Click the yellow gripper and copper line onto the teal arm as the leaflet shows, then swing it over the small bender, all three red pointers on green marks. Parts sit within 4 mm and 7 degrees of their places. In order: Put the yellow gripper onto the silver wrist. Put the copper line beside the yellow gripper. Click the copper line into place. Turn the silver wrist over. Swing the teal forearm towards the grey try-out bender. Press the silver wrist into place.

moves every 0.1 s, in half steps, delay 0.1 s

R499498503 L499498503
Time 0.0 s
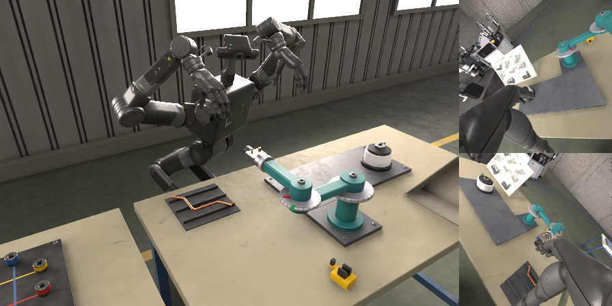C529 R484609525500600500581500441096t515488623i521606624m504606625r487607622l472604602e408614538 L552603568500600500419500559096t515512623i521394624m504394625r487393622l472396602e567579651

R499492503 L499494503
R498482505e492484506 L498482505e505500488
R496468506499500498500e486466513 L496466506499500498500e510494484
R496456506e481450516 L495454507e507482483
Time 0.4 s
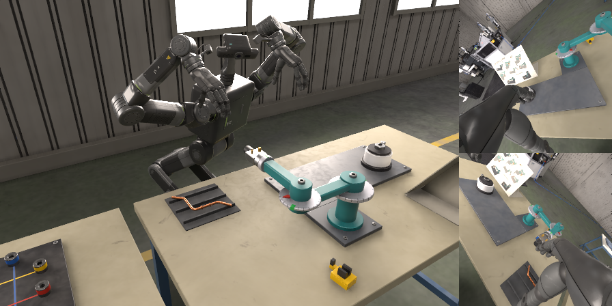C529 R484606525501600500581500441096t515488623i521606624m504606625r487607622l472604602e407610539 L552599569501600500419500559096t515512623i521394624m504394625r487393622l472396602e567579650

R496446506e482438518 L496448506e499474485
R498438505e484428521 L498440505e495470485
R499440503e485430520 L501442502e492470488
R501448502e487438515 L501448502e491468491
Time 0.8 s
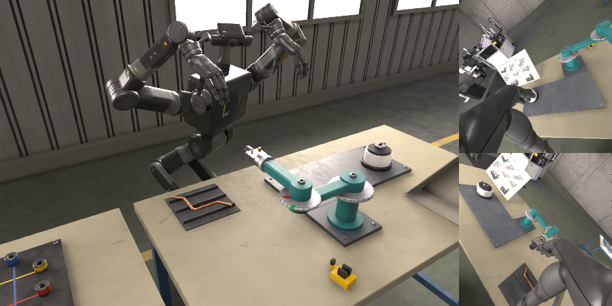C529 R483595526501600500581499441096t515488623i521606624m504606625r487607622l472604602e403596544 L551588569501600500419501559096t515512623i521394624m504394625r487393622l472396602e567573647

R503454501e489446510 L501454502e493468495
R503454501e489446510 L503454501e493468495
R503452501e490444512 L503454501e493468495
R504452503e492444511 L503454501e493468495
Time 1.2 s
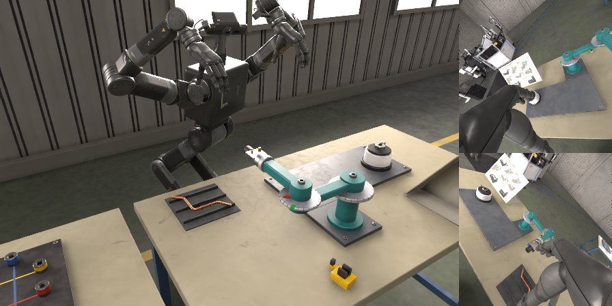C529 R483586525501600500581499441096t515488623i521606624m504606625r487607622l472604602e401584546 L551579569501600500419501559096t515512623i521394624m504394625r487393622l472396602e566566646

R504454503e493446508 L503456501e493468495
R503454501e492448506 L503456501e495468494
R502456499e492448506 L503456501e496468493
R503452501e493444508 L504454500e496468491
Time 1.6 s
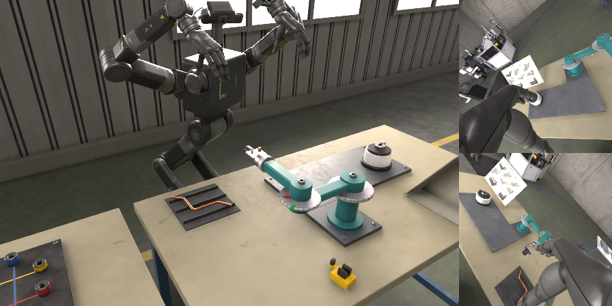C529 R484577525501600500581499441096t515488623i521606624m504606625r487607622l472604602e400573548 L551570569501600500419501559096t515512623i521394624m504394625r487393622l472396602e565560645

R504452500e495444507 L504454500e495470489
R504454500e495446504 L505456502e497474488
R504462500e496454500 L504464500e500478487
R504472500e495466498 L504476500501500502500e502488486
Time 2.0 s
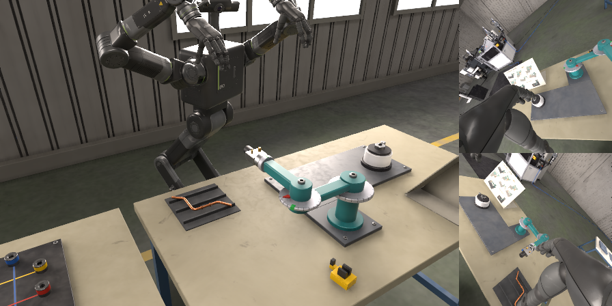C529 R484568525501600500581499441096t515488623i521606624m504606625r487607622l472604602e399562549 L552562569501600500419501559096t515512623i521394624m504394625r487393622l472396602e564554643

R504486500501500502500 Le499500485
R503496501 L503496501
hold
hold
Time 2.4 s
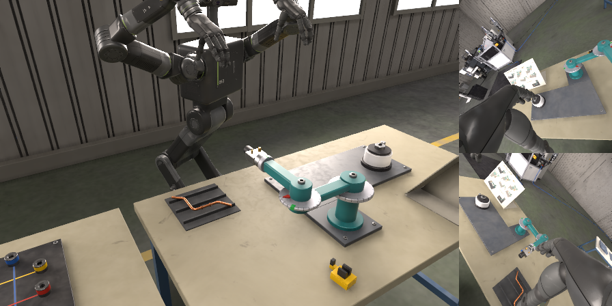C529 R484567525500600501581500441096t515488623i521606624m504606625r487607622l472604602e399559549 L552561568500600500419500559096t515512623i521394624m504394625r487393622l472396602e565555642

hold
hold
B500500499
B502500495
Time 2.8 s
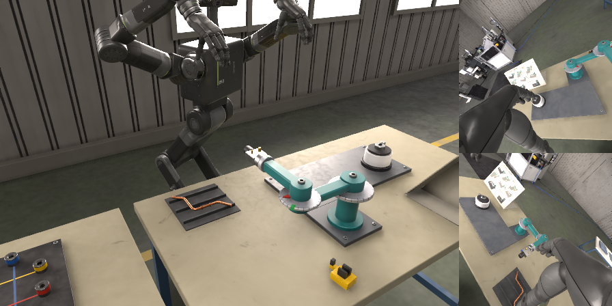C529 R484567525500600501581500441096t515488623i521606624m504606625r487607622l472604602e399559550 L552560568500600500419500559096t515512623i521394624m504394625r487393622l472396602e565554642

B504499488
B507499480
B509499472
B511498465
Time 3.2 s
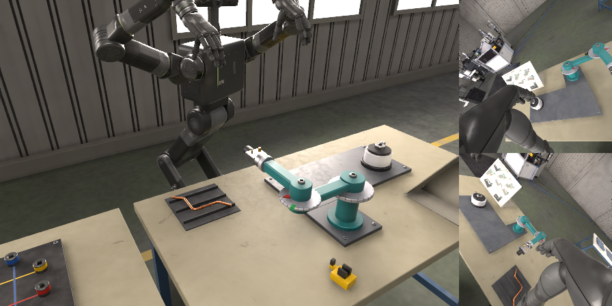C529 R479567523500600500577500436096t515488623i521606624m504606625r487607622l472604602e395559552 L549560563500600500423500564096t515512623i521394624m504394625r487393622l472396602e566554635

B513498459
B516498453
B518497447
B519496442
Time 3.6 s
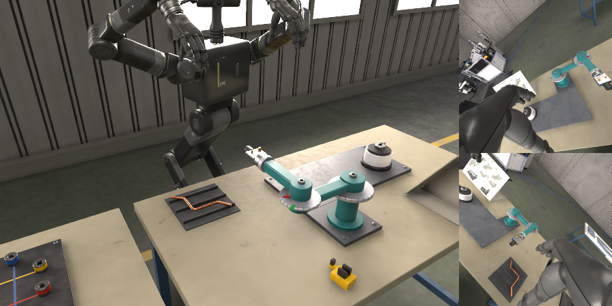C529 R466567519500600500567500426096t515488623i521606624m504606625r487607622l472604602e387559560 L541560549500600500433500574096t515512623i521394624m504394625r487393622l472396602e568554618

B520496436
B522496432
B524496428
B524496425
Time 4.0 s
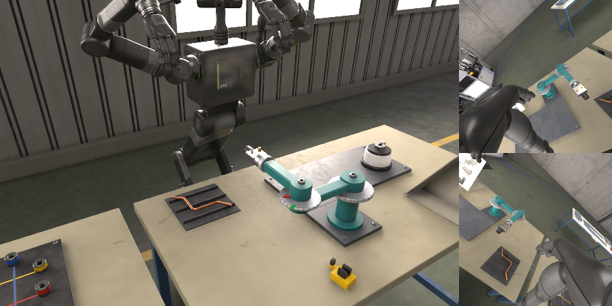C529 R446567517501600500551500414096t515488623i521606624m504606625r487607622l472604602e377559573 L525560531500600500449500586096t515512623i521394624m504394625r487393622l472396602e566554593

B525495421
B526495419
B527495418
B527494417
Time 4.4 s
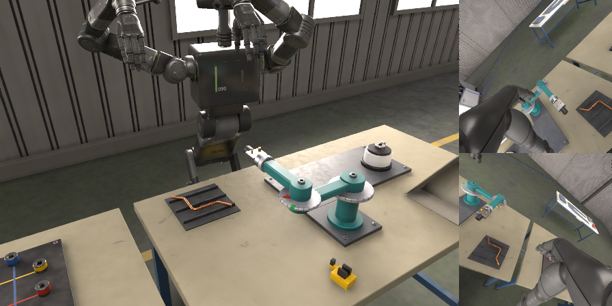C529 R422567521501600500528500404096t515488623i521606624m504606625r487607622l472604602e369559592 L503560514500600500472500596096t515512623i521394624m504394625r487393622l472396602e557554564

B527494417
B527495417
B527495418
B526495421
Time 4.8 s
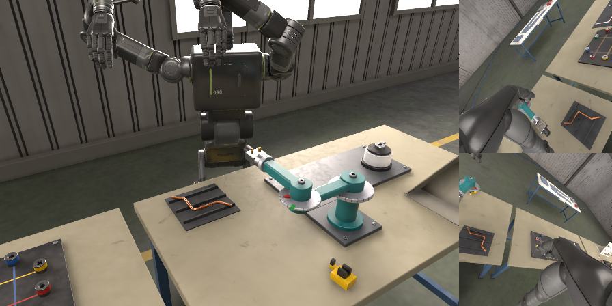C529 R399567530501600500503500400096t515488623i521606624m504606625r487607622l472604602e366559612 L475560503501600500497500600096t515512623i521394624m504394625r487393622l472396602e541554538

B525495424
B524496426
B522496430
B521496433
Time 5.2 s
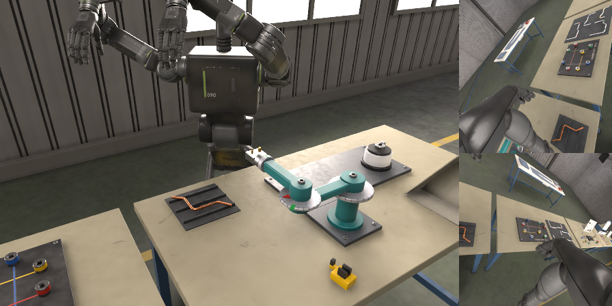C529 R381567542501600500481500402096t515488623i521606624m504606625r487607622l472604602e367559630 L450560499501600500519500598096t515512623i521394624m504394625r487393622l472396602e521554519

B520496438
B519497444
B517497450
B514498456
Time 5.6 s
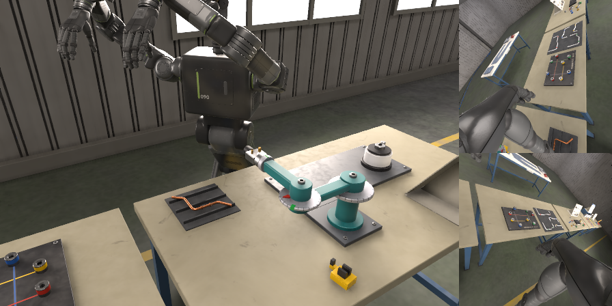C529 R369567555501600500464500407096t515488623i521606624m504606625r487607622l472604602e371559644 L429560500501600500536500593096t515512623i521394624m504394625r487393622l472396602e503554508

B512498462
B510498469
B508499476
B505500484
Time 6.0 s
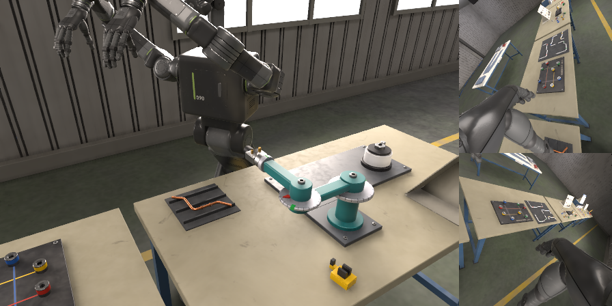C529 R364567563501600500455500411096t515488623i521606624m504606625r487607622l472604602e375559651 L418560503501600500545500589096t515512623i521394624m504394625r487393622l472396602e493554502

B503500491
hold
hold
hold
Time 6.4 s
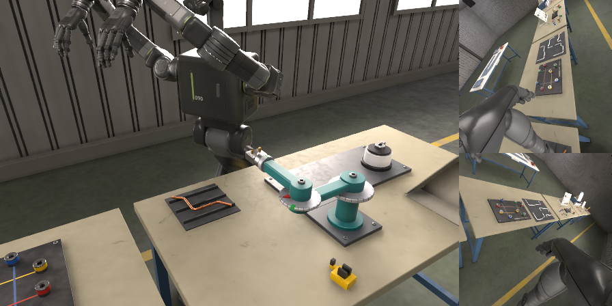C529 R363567564501600500453500412096t515488623i521606624m504606625r487607622l472604602e375559652 L417560503500600500547500588096t515512623i521394624m504394625r487393622l472396602e491554502

hold
hold
hold
L522506487t500495501i500505501m500505500r500505500l500503502e520500486
L545516474500502500500t500490501i500510501m500511500r500511500l500508504e550496469
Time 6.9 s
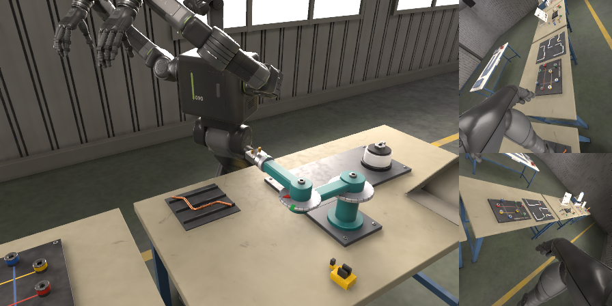C529 R363567564501600500453500412096t515488623i521606624m504606625r487607622l472604602e375559652 L417560503500600500547500588096t515512623i521395624m504394625r487393622l472396602e492554501

L576526454500504500500t500489501i500513501m500512500r500512500l500509504e593492453
L598536441500506500500t500487500i500512500m500512500r500512500l501508504e625486450
L613542431500506500500t500488500i500511500m500512500r500512500l501506503e648486457
L619546429502506499500t500488500i500511500m500512500r500512500l500510502e646504462
